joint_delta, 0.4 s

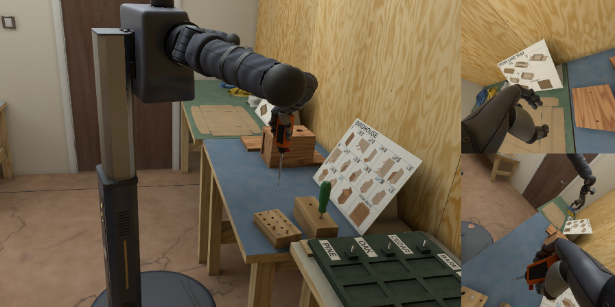R joints 68 79 -84 126 103 -50 -50, 372 -228 278, 6 0 -100, 9 100 1, 33, tips -4 19 122, 22 63 124, 6 71 124, -12 78 122, -28 68 109. L joints 76 66 -84 89 60 -59 47, 602 433 286, -6 0 -100, -96 -27 6, 40, tips 15 -19 124, 24 -74 125, 7 -75 126, -10 -40 66, -22 -39 59. Torso joints 859. Base. Camera -340 -1243 723, 43 81 -39, 89 -44 6

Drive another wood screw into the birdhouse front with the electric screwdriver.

R543318526425461450606485t509537489i499486495m499489496r500496500l500500500 L499500500500501501500501t500500500i500500500m500500500r500500500l500500500 B500500500
